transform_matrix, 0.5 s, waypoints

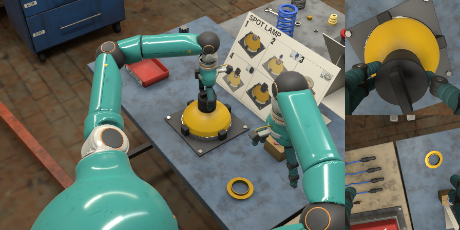R 439 -21 320, 0 0 -100, 0 100 0, 126, tips 0 -75 146, 12 74 147, -12 74 147. L 497 423 127, 1 0 -100, -30 -95 0, 56, tips 0 36 145, 12 -36 146, -12 -37 147. Base. Camera -66 -562 1193, 28 65 -71, 90 -43 -3
right matrix: -1.000 0.002 0.000 0.439 0.002 1.000 0.001 -0.021 0.000 0.001 -1.000 0.320; gripper: 0.126; thumb: 0.000 -0.075 0.146; index: 0.012 0.074 0.147; middle: -0.012 0.074 0.147
left matrix: 0.953 -0.301 0.011 0.497 -0.301 -0.953 -0.003 0.423 0.012 0.000 -1.000 0.127; gripper: 0.056; thumb: 0.000 0.036 0.145; index: 0.012 -0.036 0.146; middle: -0.012 -0.037 0.147
base: 0.000 0.000 0.000

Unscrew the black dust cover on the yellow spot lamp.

left matrix: 0.699 0.715 0.015 0.497 0.715 -0.699 -0.008 0.423 0.005 0.016 -1.000 0.128; gripper: 0.041; thumb: 0.000 0.011 0.138; index: 0.012 -0.016 0.142; middle: -0.012 -0.016 0.142
